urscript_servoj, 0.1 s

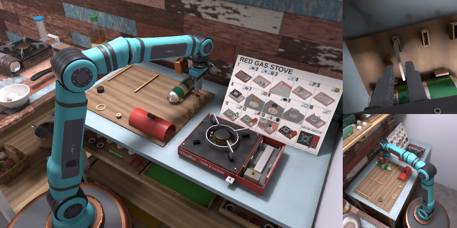R joints 9 12 90 0 78 -109, 767 -109 78, 0 0 -100, -99 -17 0, 18. Camera -112 -799 830, 55 54 -64, 70 -71 0
servoj([0.1530, 0.2044, 1.5729, 0.0007, 1.3578, -1.8953])
rq_move(213)

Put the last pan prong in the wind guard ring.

servoj([0.1540, 0.2106, 1.6074, 0.0007, 1.3187, -1.9049])
